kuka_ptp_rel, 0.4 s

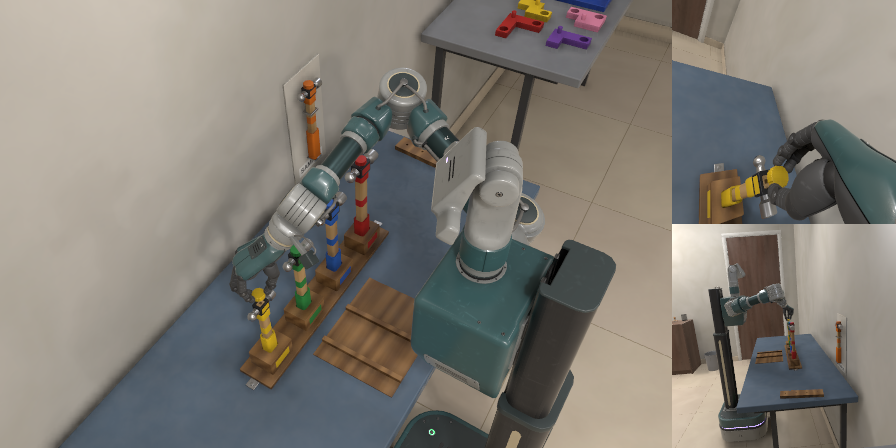R joints 107 24 -102 116 -107 49 -132, 453 124 263, 4 3 -100, 59 80 5, 19, tips 15 29 124, 24 63 125, 6 63 125, -10 43 56, -22 41 51. Torso joints 620. Base. Camera -132 639 1304, 40 -54 -74, -83 -55 -4

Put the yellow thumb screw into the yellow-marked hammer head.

PTP_REL {A1 -0.32, A2 -0.12, A3 -0.18, A4 0.08, A5 -0.63, A6 -0.08, A7 0.40}
GRIP(4.4)
